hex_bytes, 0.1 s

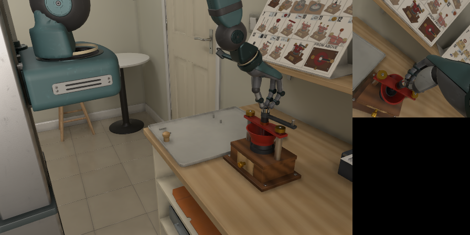R 242 308 777, 4 100 1, 96 -4 26, 6, tips 15 38 124, 24 57 125, 6 62 125. Base. Camera 525, -2 40 92, 100 4 0

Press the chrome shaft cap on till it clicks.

800800800800800800E7A7FC7E580280181D802800820800800800800
